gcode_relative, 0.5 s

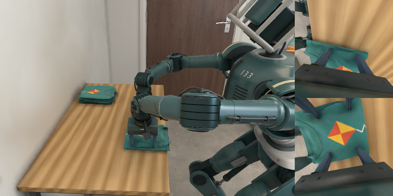R 473 -53 783, -1 20 -98, 100 -1 -1, 76. L 470 68 782, 0 -19 -98, 100 -1 1, 75. Base. Camera 434 819 1373, 2 -89 -46, -100 -3 1

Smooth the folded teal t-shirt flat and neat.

T1 G91 G1 X-25.9 Y0.4 Z-0.1 A0.0 B0.0 C0.0 S73.2
T2 G91 G1 X-26.4 Y0.6 Z0.4 A0.0 B0.0 C0.0 S75.4
